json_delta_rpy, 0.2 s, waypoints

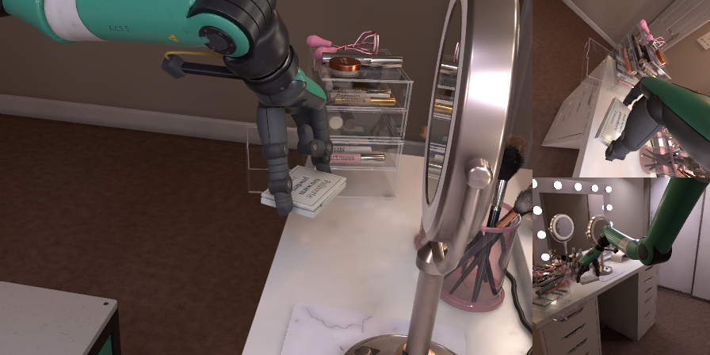R 680 -115 90, 25 -9 -96, 30 95 -1, 69, tips 22 -5 154, 22 115 156, 8 56 79. Camera 757 -874 469, -15 88 -45, 98 19 5

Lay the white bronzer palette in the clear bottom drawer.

{"arm": {"position": {"x": -33.6, "y": 29.7, "z": 0.8}, "rotation": {"roll": 0.4, "pitch": 0.3, "yaw": 5.5}, "grip": 0.46, "thumb": {"thumb_x": 0.1, "thumb_y": 11.6, "thumb_z": 1.6}, "index": {"index_x": 0.5, "index_y": -10.5, "index_z": 1.1}, "middle": {"middle_x": 0.0, "middle_y": -0.7, "middle_z": 0.5}}}
